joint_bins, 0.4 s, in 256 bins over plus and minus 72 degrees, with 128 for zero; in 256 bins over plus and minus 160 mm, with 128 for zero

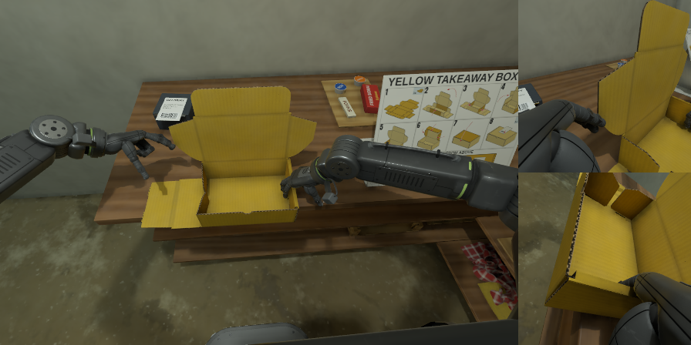R joints 62 51 -87 108 66 -51 0, 452 -147 850, -9 -17 -98, 51 84 -19, 81, tips 12 -11 103, 19 84 105, 6 90 105, -8 34 56, -18 33 50. L joints 52 59 -62 85 123 -52 -10, 523 207 959, -33 -63 -70, -89 47 0, 81, tips 13 11 103, 20 -89 104, 6 -90 105, -8 -33 56, -17 -32 51. Torso joints 758. Base. Head -5 53. Camera 125 -5 1419, 59 -5 -80, -8 -100 0

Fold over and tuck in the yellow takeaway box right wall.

128 128 128 128 128 128 128 253 128 128 128 128 127 128 127 127 128 128 128 128 128 128 128 110 144 131 136 136 130 111 255 128 128 128 128 128 128 127 129 128 128 128 128 128 128 128 128 128 128 128 128 128
